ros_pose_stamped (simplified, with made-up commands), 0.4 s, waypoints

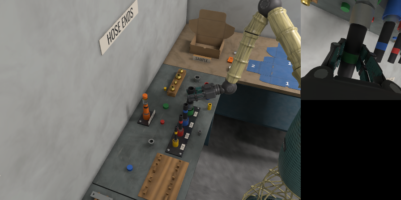R 668 -378 168, 94 23 -26, -24 97 1, 37. Base. Camera 555 838 1388, 20 -66 -72, -97 -25 -4
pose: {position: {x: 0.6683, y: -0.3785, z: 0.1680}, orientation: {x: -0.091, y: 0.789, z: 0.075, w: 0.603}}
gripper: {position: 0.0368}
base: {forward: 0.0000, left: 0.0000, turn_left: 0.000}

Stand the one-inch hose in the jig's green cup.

pose: {position: {x: 0.6679, y: -0.3787, z: 0.1409}, orientation: {x: -0.092, y: 0.789, z: 0.075, w: 0.603}}
gripper: {position: 0.0270}
